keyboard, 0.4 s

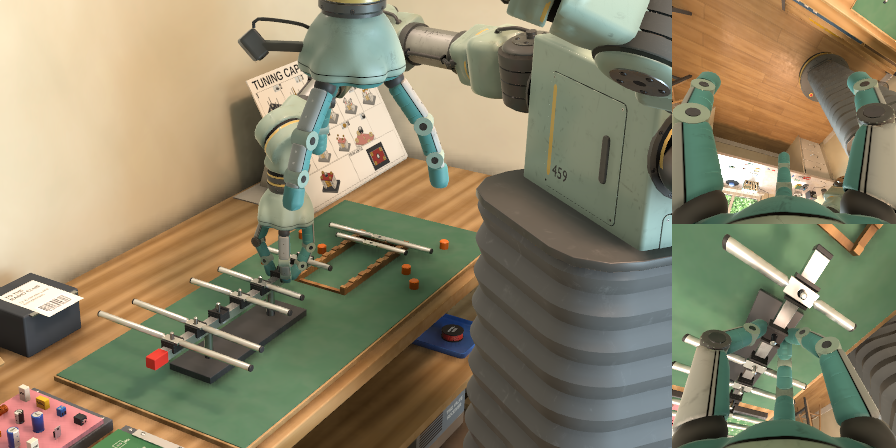R -74 811 1655, 0 100 1, 84 1 -54, 16, tips 0 -30 148, 7 5 147, -7 5 147. L 16 371 975, 0 100 0, -38 0 92, 142, tips 0 82 147, 71 -41 147, -71 -41 147. Base. Camera 906, 0 40 92, 100 -1 0

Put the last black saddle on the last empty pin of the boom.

R> z9 thumb 0 -19 2 index 9 10 3 middle -8 11 4
